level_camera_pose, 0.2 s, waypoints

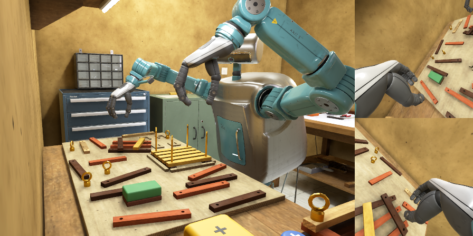R -233 182 1072, 0 100 0, -85 0 -53, 32, tips 15 24 124, 21 71 125, 4 71 125. L 49 62 591, 0 100 0, 99 0 13, 36, tips 15 -21 124, 21 -72 125, 4 -72 125. Base. Camera 338, 0 18 98, 100 -1 0
R442546518500600500415500447032t500500500i500500500m500500500 L512515398500600500599500513036t500500500i500500500m500500500 B500500500

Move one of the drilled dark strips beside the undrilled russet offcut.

R441559517500600500405500468033t500498500 Li500501500
